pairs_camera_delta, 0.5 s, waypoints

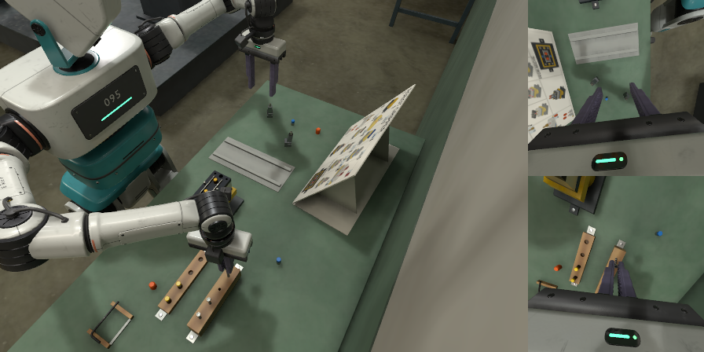R -93 221 806, 0 61 80, 96 22 -16, 9. L -6 -277 1031, -1 60 80, -86 -40 30, 65. Base. Camera 882, 1 -60 -80

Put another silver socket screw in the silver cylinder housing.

R: position x=-11 y=-92 z=-17 rotation rx=+0.1 ry=+0.0 rz=+0.1 grip=-8 | L: position x=+0 y=+1 z=+0 rotation rx=+0.0 ry=+0.4 rz=+0.4 | base forward=-1 left=+0 turn_left=+0.0
